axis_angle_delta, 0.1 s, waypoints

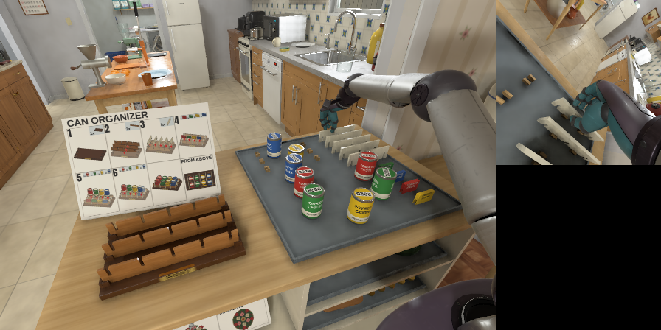R 812 -191 67, 3 -17 -98, 99 15 0, 21, tips 15 29 124, 21 65 126, 4 65 125, -13 65 121, -27 68 110. Base. Camera 32 382 528, 79 -22 -57, -30 -95 -5

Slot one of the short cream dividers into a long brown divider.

position: 0.0 0.0 -1.4; gripper: 2.0; thumb: 0.0 0.0 0.0; index: 0.0 -0.1 0.0; middle: 0.0 0.0 0.0; ring: 0.0 0.0 0.0; little: 0.0 0.0 0.0
base: 0.0 0.0 0.0
